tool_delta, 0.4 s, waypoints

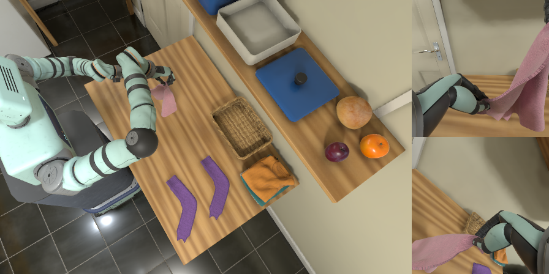R -93 885 514, 5 99 -9, 95 -2 32, 1, tips 11 34 103, 14 48 105, 4 49 105. L -202 1022 585, 58 74 -34, -53 3 -85, 0, tips 13 -31 105, 18 -43 106, 2 -41 105. Base. Camera 1221, 7 95 31, 100 -8 0

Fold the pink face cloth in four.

R482485513499495490499t505524488i503482492m500491496 L500500478496480515500t504467483i497522489m502510494 B500500500
